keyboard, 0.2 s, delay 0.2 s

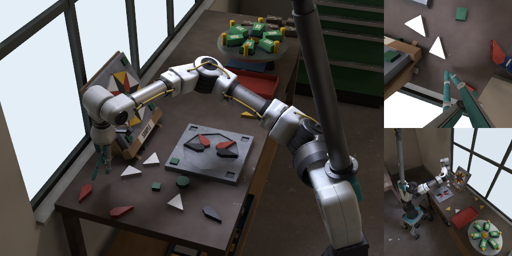R -285 1105 1220, -3 99 12, -52 9 -85, 48, tips 0 79 173, -2 8 213, -1 -3 212. Base. Camera 1974, -1 61 79, 100 1 0

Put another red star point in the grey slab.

> a6 f2 s6 q2 x3
